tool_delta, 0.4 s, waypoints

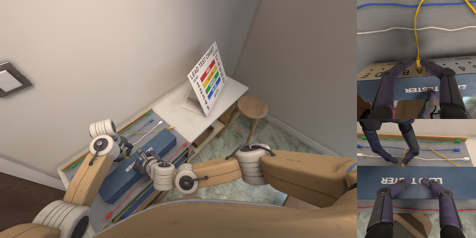R -165 629 243, -51 69 52, 71 1 70, 19, tips 0 -19 146, 0 17 147. L -255 655 260, 0 100 0, 73 0 69, 13, tips 0 15 145, 0 -14 146. Base. Camera 737, 0 81 59, 100 0 0

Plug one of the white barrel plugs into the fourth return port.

R494500505500498499509t500494502i500502501 L524439489500500557506t500502501i500497501 B500500500
